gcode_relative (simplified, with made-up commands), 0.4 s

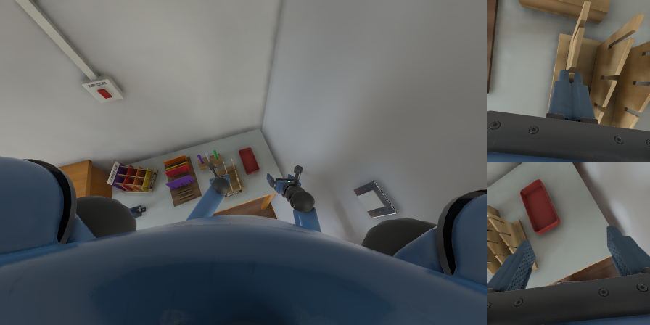R 376 -143 203, 66 19 -73, 10 -98 -16, 94. L 396 160 77, 46 20 -87, 40 -91 0, 4. Base. Camera 92 4 924, 44 3 -90, 7 -100 0

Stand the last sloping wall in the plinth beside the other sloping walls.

T2 G91 G1 X-0.1 Y0.1 Z2.6 A0.0 B0.0 C0.0 S15.8
